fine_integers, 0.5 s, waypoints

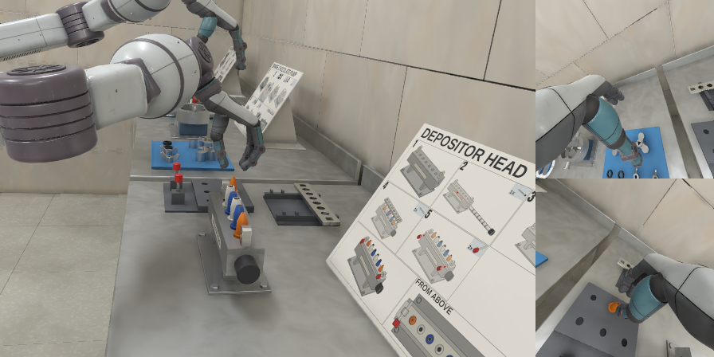R 759 -364 94, 1 -1 -100, 94 -33 1, 26, tips 21 35 154, 34 81 155, 9 82 155. L 820 -126 298, 0 0 -100, -100 0 0, 119, tips 21 13 152, 30 -130 154, 6 -130 154. Camera 207 -1337 399, 53 80 -29, 84 -53 9
75871,-36423,9366,25590,18068,51,2633,2137,3455,15351,3373,8103,15489,908,8153,15455,82003,-12619,29753,22213,-22209,1,11900,2135,1349,15194,2993,-12959,15360,576,-13010,15448

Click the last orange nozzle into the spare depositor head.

75874,-36419,8366,25581,18083,113,2440,2137,3655,15351,3334,8098,15508,908,7953,15455,81992,-12666,29752,22216,-22214,-3,11900,2135,1349,15194,2993,-12957,15361,576,-13008,15449
